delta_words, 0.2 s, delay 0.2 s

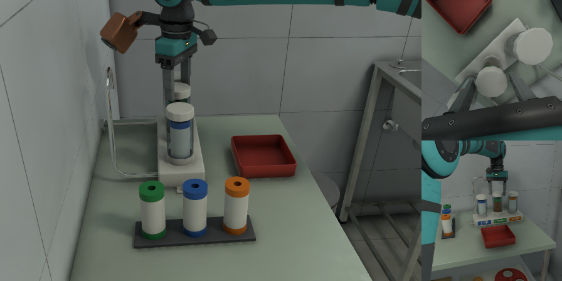R -65 366 865, 0 100 0, -39 0 -92, 68. Camera 536, 1 50 87, 100 -3 0

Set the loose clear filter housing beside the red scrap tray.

R down 2 cw 60
